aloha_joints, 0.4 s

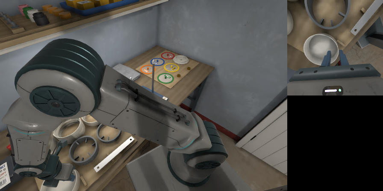R joints -64 41 3 107 -4 33 100, 258 450 110, 0 -1 -100, -51 -86 1, 26. Torso joints 595. Base. Camera -13 218 736, 62 -31 -73, -47 -88 -3
[-1.109, 0.708, 0.059, 1.875, -0.068, 0.568, 1.746, 0.24, 0.595, 0.000, 0.000, 0.000]

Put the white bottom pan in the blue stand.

[-1.134, 0.751, 0.051, 1.900, -0.067, 0.501, 1.766, 0.24, 0.595, 0.000, 0.000, 0.000]
